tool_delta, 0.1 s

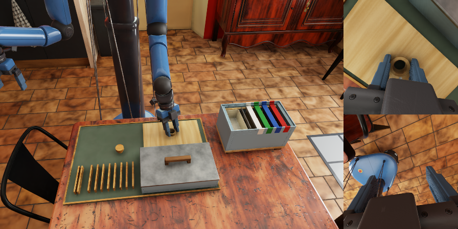R -666 641 802, 0 100 0, -100 0 8, 94. L 22 809 708, 20 94 -28, -80 0 -60, 38. Base. Camera 843, 2 70 71, 100 -2 0

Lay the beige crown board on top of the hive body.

R500500500 L502500495500500500462 B500500500
